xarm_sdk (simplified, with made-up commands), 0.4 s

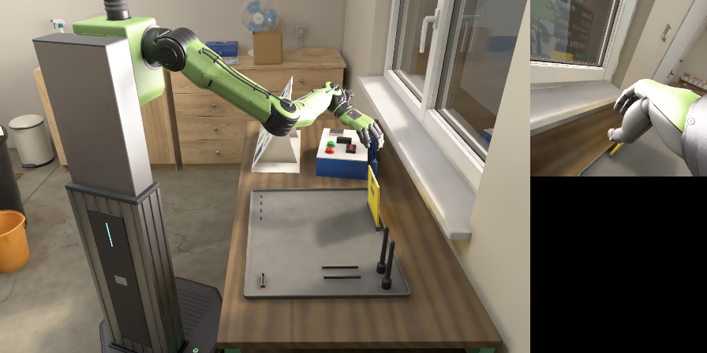R 355 -690 208, 5 -41 -91, -58 -76 31, 37, tips 15 21 124, 24 73 125, 6 72 125, -10 40 66. Base. Camera -963 -856 825, 80 34 -49, 38 -93 -2
arm.set_servo_cartesian([355.4, -689.6, 208.0, 161.3, -16.0, -32.1])
arm.set_gripper_position(330)
arm.move_thumb(15.2, 20.6, 124.0)
arm.move_index(23.8, 73.2, 125.0)
arm.move_middle(6.0, 72.4, 125.1)
arm.move_ring(-10.2, 40.0, 66.1)
base.move(0.0, 0.0, 0.0)

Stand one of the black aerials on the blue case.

arm.set_servo_cartesian([355.4, -690.0, 207.8, 161.3, -15.9, -32.0])
arm.set_gripper_position(335)
arm.move_thumb(15.4, 20.4, 124.0)
arm.move_index(23.8, 73.3, 125.0)
arm.move_middle(6.0, 73.0, 125.9)
arm.move_ring(-10.2, 40.0, 66.2)
base.move(0.0, 0.0, -1.7)
